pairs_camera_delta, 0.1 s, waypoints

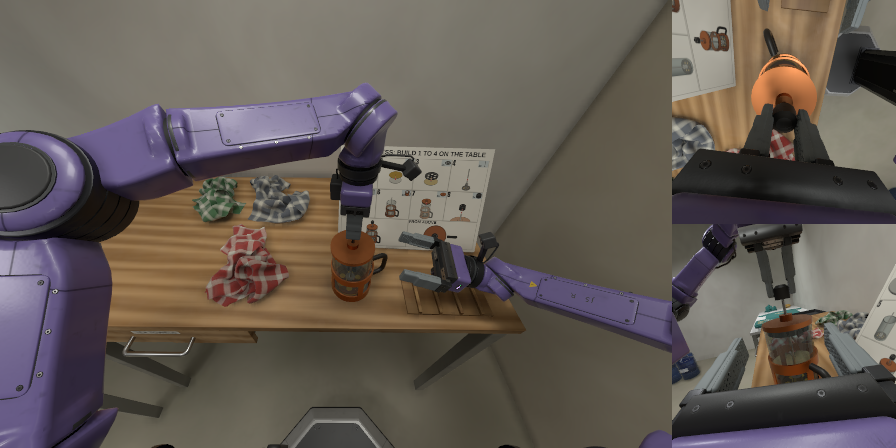R 153 68 488, -97 -25 0, 18 -70 69, 94. L 37 6 459, 0 71 71, -13 70 -70, 29. Base. Head 0 45. Camera 1403, 0 -71 -71

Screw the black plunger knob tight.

R: position x=+0 y=+0 z=+0 rotation rx=+0.1 ry=+0.5 rz=-0.5 | L: position x=+0 y=+2 z=+2 rotation rx=+0.1 ry=+13.4 rz=+13.3 grip=-10 | base forward=+0 left=+0 turn_left=+0.0 | head pan=+1.0 tilt=-0.4
